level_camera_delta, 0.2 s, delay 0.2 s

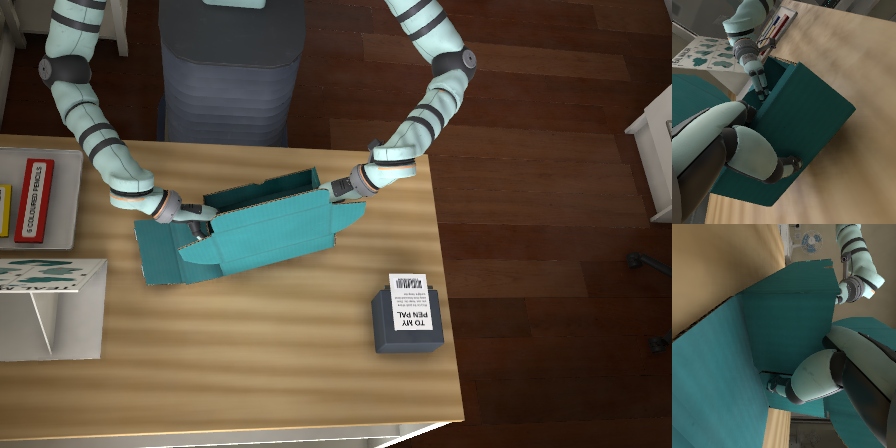R -7 1198 494, 41 74 -53, 91 -28 31, 0, tips 13 32 104, 18 41 105, 4 44 104. L 203 1157 570, -4 99 -12, 97 6 23, 5, tips 13 -30 104, 18 -47 105, 3 -48 105. Base. Camera 1221, 18 89 42, 98 -19 0

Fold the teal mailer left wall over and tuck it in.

R501504500499500500500t504527486i498480489m500494497 L501500500497500512495t504472486i499521490m501510495 B500500500
